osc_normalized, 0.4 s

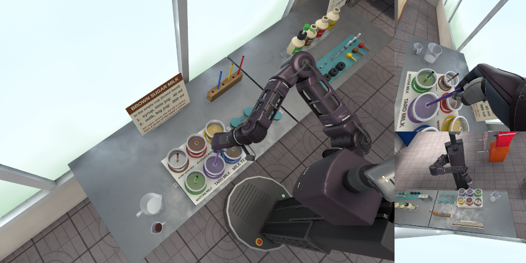R 433 84 350, 0 0 -100, 82 57 0, 0, tips 13 30 104, 14 46 105, 6 37 56, -8 35 49, -18 34 45. Base. Camera 362 353 1186, 20 -32 -93, -82 -57 2

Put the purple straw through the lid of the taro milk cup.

[-0.014, 0.004, -0.205, -0.005, -0.017, 0.001, 1.00, 0.008, -0.001, 0.001, 0.000, 0.000, 0.000, 0.000, 0.000, 0.000, 0.000, 0.000, 0.000, 0.000, 0.000, 0.000, 0.000, 0.000, 0.000]
